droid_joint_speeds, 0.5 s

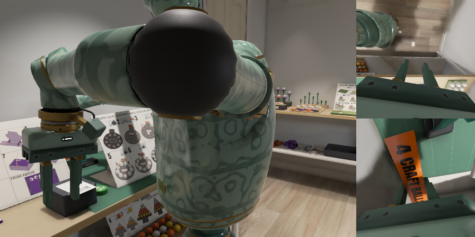R joints 63 75 -72 63 113 -74 -24, 457 -631 865, 18 0 -98, -49 87 -9, 41. L joints 110 49 -97 126 126 -104 39, 402 187 1032, 8 0 -100, 94 34 8, 35. Torso joints 327. Base. Camera 384 680 1249, -38 -91 -18, -92 39 -1

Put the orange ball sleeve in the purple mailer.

[0.32, 0.25, 0.21, 0.32, 0.17, -0.71, 0.38, 0.65, 0.00, 0.00, 0.00, 0.00, 0.00, 0.00, 0.00, 0.68, 0.000, 0.000, 0.000, 0.000]
